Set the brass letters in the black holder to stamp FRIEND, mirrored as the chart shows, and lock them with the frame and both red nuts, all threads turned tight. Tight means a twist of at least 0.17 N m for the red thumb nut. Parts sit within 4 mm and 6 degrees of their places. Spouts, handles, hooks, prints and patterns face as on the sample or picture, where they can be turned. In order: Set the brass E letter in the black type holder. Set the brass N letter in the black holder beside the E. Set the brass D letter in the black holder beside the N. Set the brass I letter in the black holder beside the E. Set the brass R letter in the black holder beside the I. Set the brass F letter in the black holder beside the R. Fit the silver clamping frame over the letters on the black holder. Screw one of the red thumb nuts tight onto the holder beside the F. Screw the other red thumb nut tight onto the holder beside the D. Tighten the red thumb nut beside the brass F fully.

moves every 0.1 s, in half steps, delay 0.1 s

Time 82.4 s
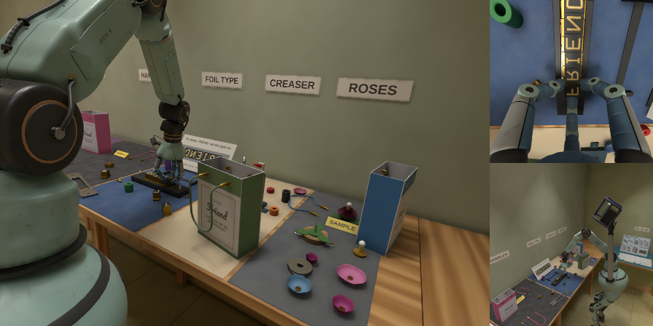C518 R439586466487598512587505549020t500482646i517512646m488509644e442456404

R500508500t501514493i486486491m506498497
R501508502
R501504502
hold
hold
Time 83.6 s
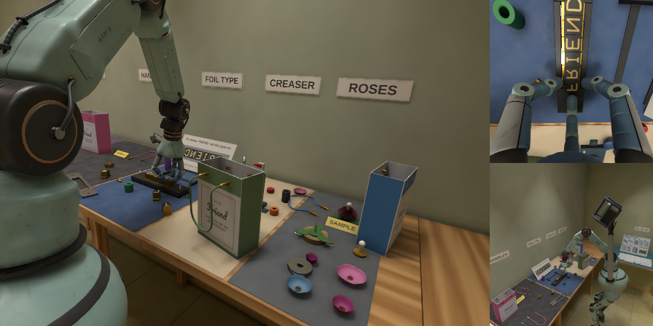C518 R439582466487598513587505549036t500473646i524515647m481513645e442455403

R500460500t500487500m485508501
R500472500m492504500
R500484500
hold
R500498500
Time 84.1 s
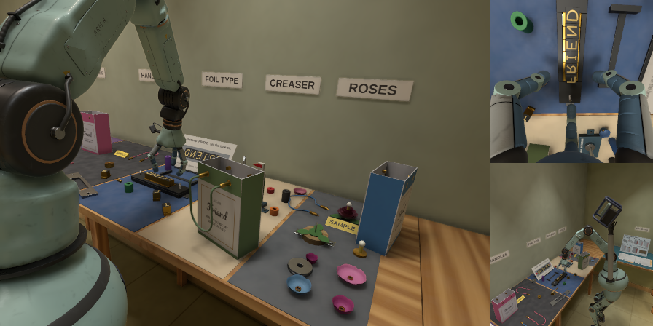C518 R439575466487598512587505549073t500455647i539522647m462523646e441450398

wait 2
Rm499500500
Rt500495502i505503502m495503502
Rt500483503i515509503m485509503
Rt500472501i525514501m475514501
Rt500473499i526515498m474515498
Rt500481497
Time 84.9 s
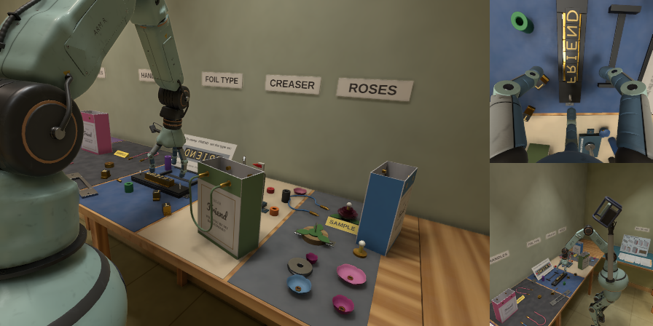C518 R439574466487598512587505549108t500438650i553531650m447531649e441450398

Rt500490498
hold
hold
R489498500t500506500i495497500m505497500
R474498500502500499500t500513500i490494500m510494500
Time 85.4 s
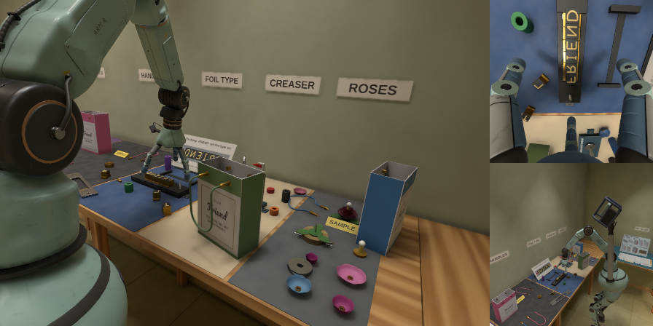C518 R439574466487598512587505549142t500418647i570541647m430541647e440450398

R454496498510498494500m510494500
R435494495517498489500t500509499i492495499m509495499
R417492494522496486500t500506499i491495499m509495499
R408492493526494485500t500505500i491495500m510494500
R402490493521492493500t500506500i490494500m511494500
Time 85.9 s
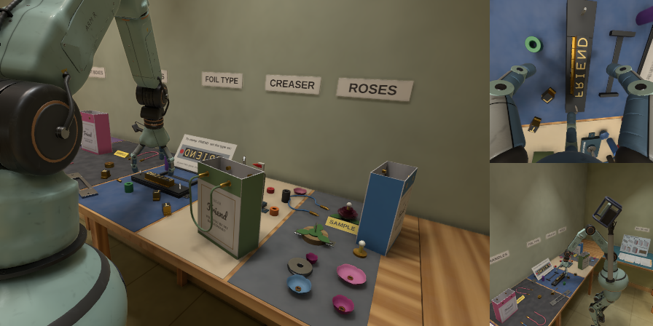C518 R425573465494597523586493551114t500434647i556532647m444532646e433446395

R398490495510490502500t500507500i489494500m511493500
R401492496504490505500t500508500i490494500m510494500
R399492497502490504500t500508500i490494498m511494496
R398492495502488504500t500508500i490494494m510494492
R398492495500488504500t500509500i490494491m512493487
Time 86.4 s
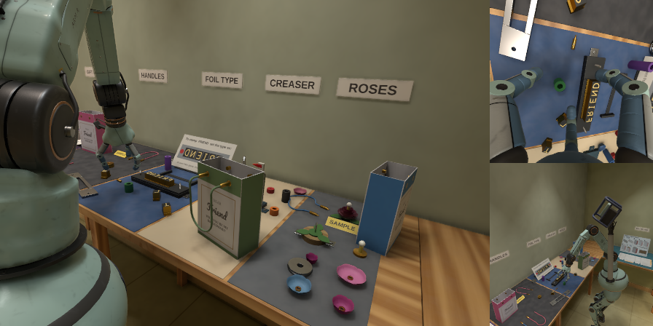C518 R398571464493594533581486557083t500444647i541524646m461523646e420444392

R398492495498488505500t500509500i489494488m510494490
R400494494498490505500t500512494i490494492m510494495
R401500496494490502500t500512490i491495495m503498498
R403510497491490499500t500512487i498499498m504497499
R421524498493492499500t500511491i496498499
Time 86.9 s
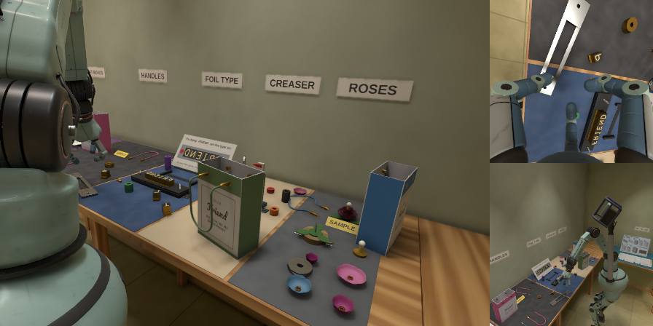C518 R370569463488595530575489565046t500462641i525514633m476514633e409446393

R445534499495496498500t500509496
R469532498497498499500t500506499
R487524499t500495503i498499499m503499499
R497514499t500493502i500500501m501500500
Rt500503499
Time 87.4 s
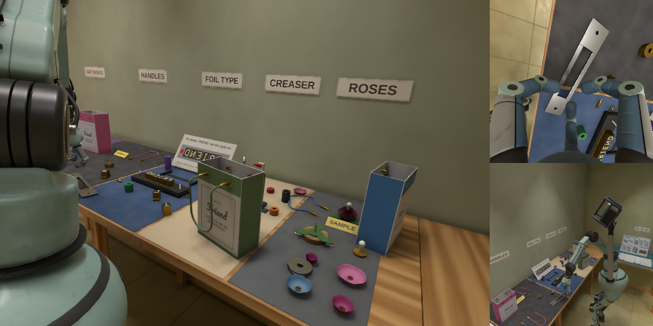C518 R356576462488596525572491568034t500473633i521512632m479512632e399453398

Ri500500501
R500500500
hold
R498506505497500499500
R495512509495500498500
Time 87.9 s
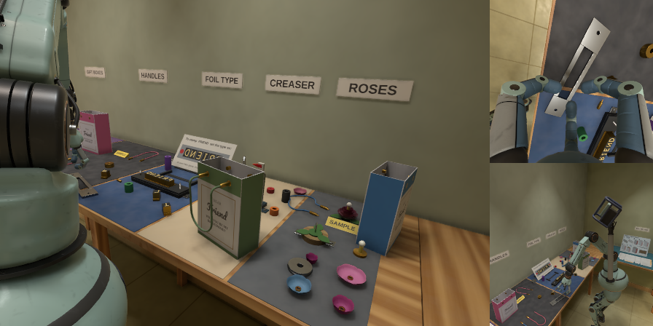C518 R356577462488596525572491568032t500475633i521512633m480512632e399454398

R493524514489500494500
R492534516481500491500
R492544516476500489500
R494548511475500487500
R496548506478500490500
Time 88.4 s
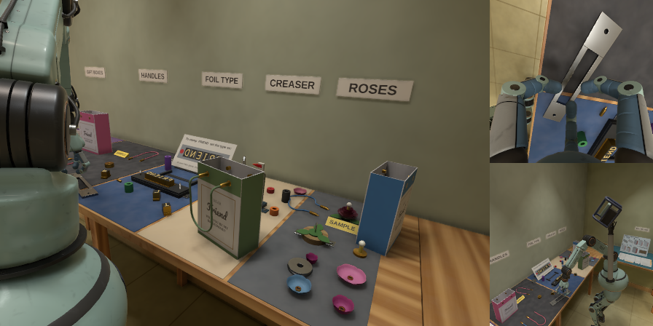C518 R355584465494599512572496569032t500475633i521512633m480512632e395464405

R499546503486500493500
R501540502
R501532502
R500522500
R500514500
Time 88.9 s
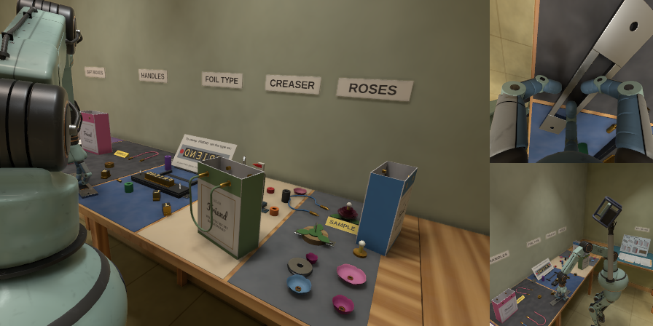C518 R354596466500600500572500570032t500475633i521512633m480512632e391477411

R500506500
R500506500498500501500
Ri501501500
hold
Rt500502501i498499501m502499501
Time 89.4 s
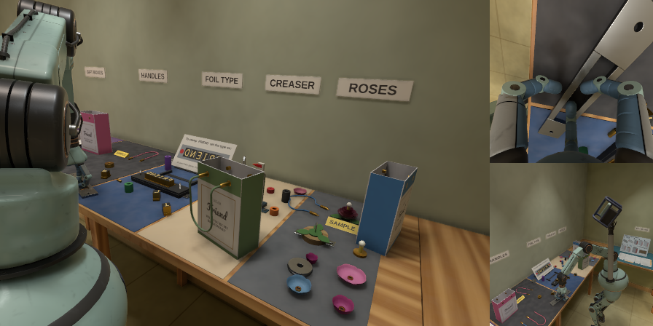C518 R354597466500600500572500570031t500476632i520512632m479511632e391478411

Rt500511501i490495501m510495501
Rt500511500
Rt500501499i498499499m503499499
Rt500504495i492495493m508495493
Rt500510492i487492488m513492488
Rt500512493i485491489m514491489
